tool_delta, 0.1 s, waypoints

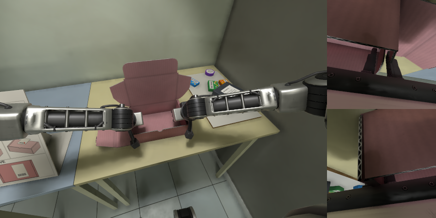R 78 481 406, -13 83 55, -97 0 -23, 10. L -142 464 360, -12 80 58, -98 0 -20, 22. Base. Head -10 47. Camera 502, 0 73 68, 100 0 0

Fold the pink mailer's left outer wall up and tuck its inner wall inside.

R509497514501496501499 L483502459500524499499 B499500500 E496499
